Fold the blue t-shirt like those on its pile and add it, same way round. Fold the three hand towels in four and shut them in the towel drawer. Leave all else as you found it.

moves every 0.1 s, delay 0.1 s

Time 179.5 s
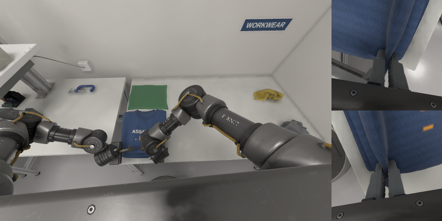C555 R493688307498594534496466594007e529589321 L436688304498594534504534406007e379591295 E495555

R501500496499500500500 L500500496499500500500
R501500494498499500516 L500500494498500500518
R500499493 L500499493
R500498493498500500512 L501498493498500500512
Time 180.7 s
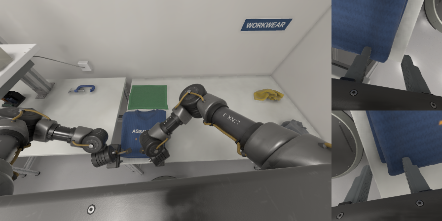C555 R494684299499597524496476597050e531587322 L436684296499597524504524403050e380588297 E495555

R508484498 L497483497
R513482502497500499500 L494481499497500500500
R517481504e514481514 L491479501497500501500
R523480508497500500500e517472516 L488476503
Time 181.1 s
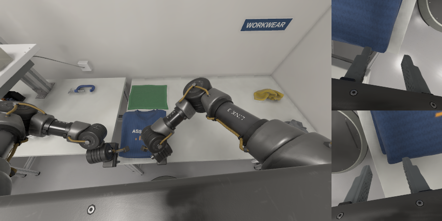C555 R497678298499598519496481598050e533584324 L435678295500598519504519402050e380584299 E495555

R530479511e522469517 L485474505498500500500
R536477515498500500500e533469519 L482472506498500500500
R540476517498500500500 L480469508497500500500
R544475521497500499500 L478467510
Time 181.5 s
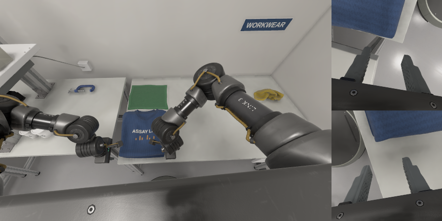C555 R508670303499599517495483598050e542573331 L429668297499599517504517402050e375575299 E495555

R548474524 L476465513498500500500
R540478520498500500500 L480472511498500500500
R524487511 L488484507e489480492
hold
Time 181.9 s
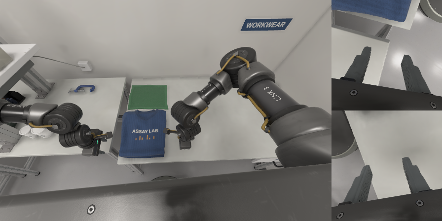C555 R525661311499599514496486599050e565562336 L420656301500599514504514401050e365561293 E495555

hold
hold
L500500500
hold
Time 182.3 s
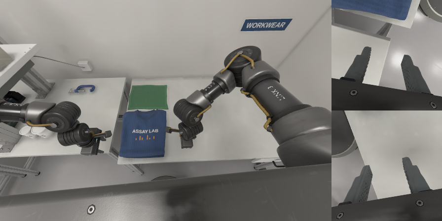C555 R525661311499599514495486599050e566562336 L420656301500599514504514401050e366560293 E495555

R501500501
hold
hold
hold
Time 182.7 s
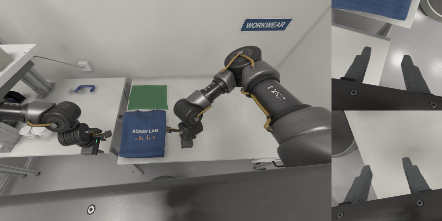C555 R525661311499599514495486599050e566562336 L420656302499599514504514401050e366560294 E495555

B501500501
R500500500 B510500507
B525500517
B538501526
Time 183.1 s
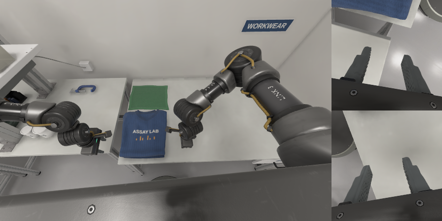C555 R525661312499599515496485599050e566563336 L420655302499599514504514401050e366560295 E495555

R498503506 L498503505 B542501529
B534501523
B518500512
R502497493
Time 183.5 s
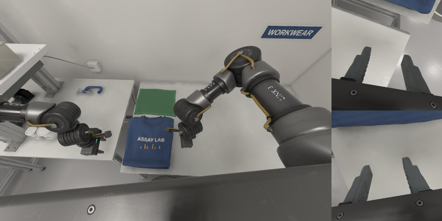C556 R525662310499599513495487599050e567562331 L421657300500599513504513401050e367560289 E495555

hold
hold
hold
L499502506
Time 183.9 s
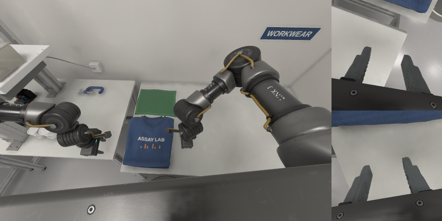C555 R525660312499599515495485599050e565563339 L420655302499599514504514401050e365560296 E495555

hold
hold
hold
hold
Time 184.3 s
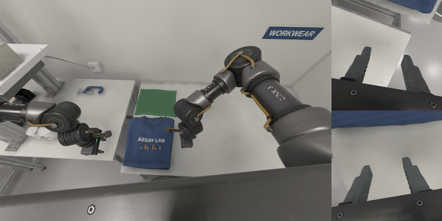C555 R525661311499599514496486599050e566562335 L420656301500599513504513401050e366560292 E495555

hold
hold
R499503512498501500503 L503505516498501500503
R498505520497501500507 L506508528498501500507
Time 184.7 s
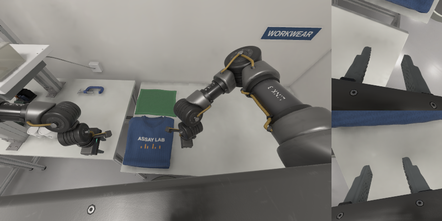C555 R525661311499599514495486599050e566562336 L420656302499599514504514401050e366560293 E495555

R499505526497502500500 L509509536497502500500
R499506526497502500503 L509509536497502500505
R498505527497502500500 L509509538497502500500
R497506527497502500504 L508510537497502500504
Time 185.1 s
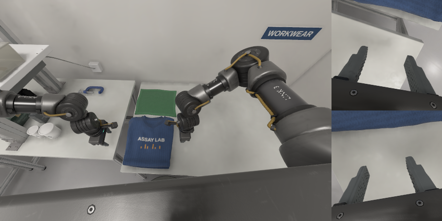C555 R524663322500600509498491600060e571563336 L423660316500600509502509400061e371561299 E495555

R497505527497502500500 L508509538497502500500e520500518
R497506526497502500503 L509509537497502500503
R498505526497502501500 L509509537498502500500
R498506526498502501504 L509509536498502500504
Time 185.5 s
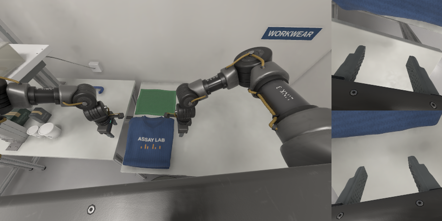C555 R523666332500600505501495600067e573563336 L427664330500600505499505400068e380562306 E495555

R498505527498502500500 L508509536498502500500
R497506526497502500503 L508509537497501500503
R498505526497502500500 L508510537497501500500
R498505525497502500500 L508509535498502500500
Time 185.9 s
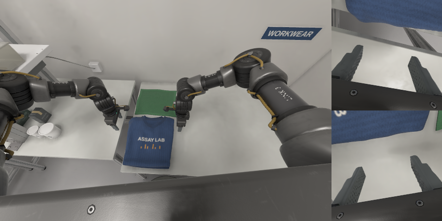C555 R522668342500600501503499600074e573564336 L430667344500600501497501400075e390565312 E495555

R499503517 L506506523
L502502510500501500500
hold
L499499499
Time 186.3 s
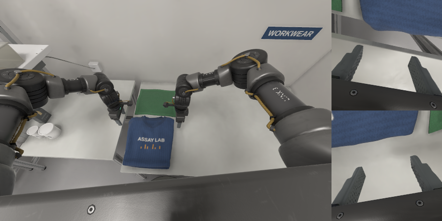C555 R522669346500600499504501600074e571564336 L431669350500600500495500400075e394566314 E495555

hold
hold
hold
R500500501 L501500501
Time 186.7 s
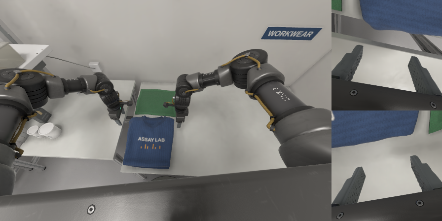C555 R522669346500600500504500600074e571564336 L431669350500600500495500400075e394566314 E495555

R500500501 L500500501
hold
hold
hold
hold
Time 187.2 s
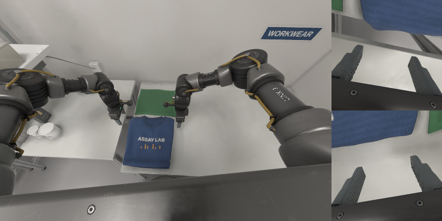C555 R522669346500600500504500600074e571564336 L431669350500600500495500400075e395566315 E495555

hold
Re499498501 Le501498501
R500499499e500499501 Le500499501
Re501500501 L500499500e499500501
R500499500e502503501 Le497503500
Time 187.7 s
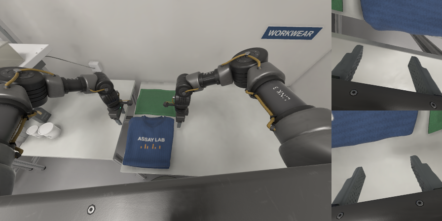C555 R522667346500600500504500600074e571563336 L431667350500600500495500400075e395564315 E495555

Re502503501 Le497504500
Re503504501 Le496505500
Re503504501 Le496505500
Re503506501 Le496507500
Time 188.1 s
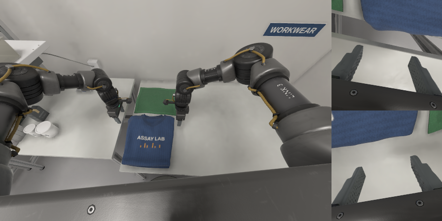C555 R522661346500600500504500600074e572558336 L431661350500600500495500400075e393560315 E495555

Re503505501 Le496507499
R500499500e503506500 Le496507500
Re504506500 Le496508499
Re504507500 L501499500e496509499
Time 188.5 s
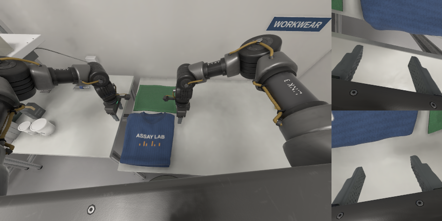C555 R522653346500600500504500600074e573552337 L431653350500600500495500400075e392555314 E495555

Re504507500 Le496509498
Re503507499 Le497509498
Re503507499 Le497509498
Re503508499 Le498509498
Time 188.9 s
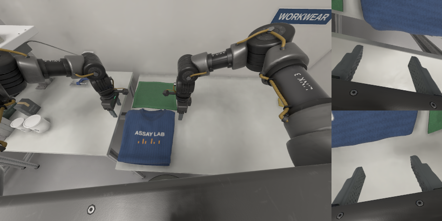C555 R522644346500600500504500600074e574546336 L431644350500600500495500400075e390549314 E495555

Re503507499 Le498508498
Re502506499 Le498508498
Re502506498 Le499507498
Re502506498 Le499508498
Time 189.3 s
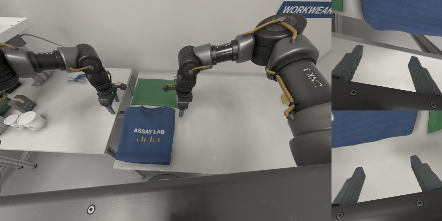C555 R522636346500600500504500600074e576540336 L431636350500600500495500400075e389544313 E495555

Re502507498 Le499508498
R500500500e502506498 L500500500e499508498
Re502506498 Le499507498
Re501506497 Le500507498
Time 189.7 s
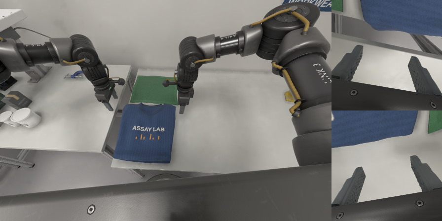C555 R522629346500600500504500600074e577535335 L431629350500600500495500400075e389539312 E495555

Re502507497 Le500508497
Re501507497 Le500508497
R500500500e501505498 Le500506498
Re500503498 Le500504499
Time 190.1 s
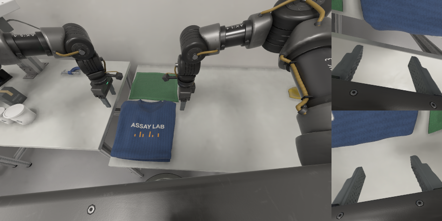C555 R522621346500600500504500600074e577530334 L431621350500600500495500400075e389534311 E495555

R500501500
L500502499
L500501500
hold
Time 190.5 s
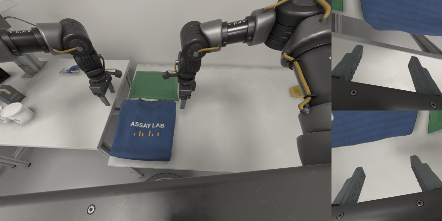C555 R522619346500600500504500600074e577529334 L431619350500600500495500400075e388533311 E495555

hold
hold
R500510499500500500503e497502500 L502511498500500500492e503502502
R499520498500500500504e494504501 L504521498500500500484e505504503
R500527498e493509502 L504528497e505509505
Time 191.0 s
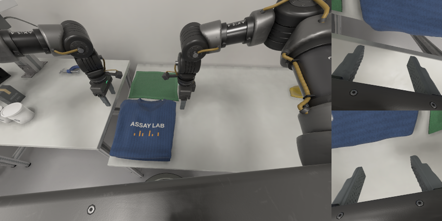C555 R522622346500600500504500600078e576529334 L432622350500600500495500400059e389534312 E495555

R499527499 L504527499500499500491
R500526499 L503525498
R499526499 L503523499
R500526499 L501522499
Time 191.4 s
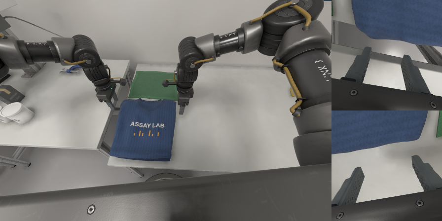C555 R521632346500600500504500600078e575535335 L433632349500600500496500400050e391539313 E495555

R500527499 L501522499
R500527500 L500522500
R499526500 L500521500
R500521500 L500520500
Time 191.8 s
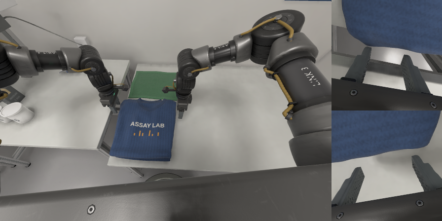C555 R521642345500600500504500600078e573542336 L433640349500600500496500400050e391545314 E495555

R500515500 L501517500
R499508500 L501513499
R497503499 L501508500
R495500500 L501505499
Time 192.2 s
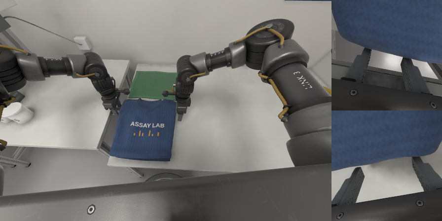C555 R521646345500600500504500600078e572545336 L433646349500600500496500400050e392548315 E495555

R493499500 L502502500
R491500500 L503500500
R490500500 L505499500
R489500501 L506499500
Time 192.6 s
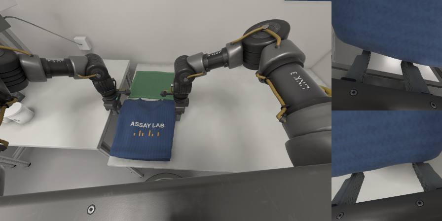C555 R518646346500600500504500600078e570546337 L434646349500600500496500400050e393549315 E495555

R488500501 L507500499
R486500500 L507500499
R486500500 L507500499
R490500500 L505500500
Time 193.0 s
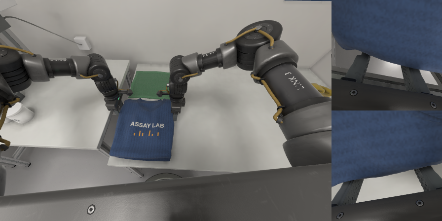C555 R513646346500600500504500600078e565546337 L437646349500600500496500400050e394549316 E495555

hold
hold
hold
hold
hold
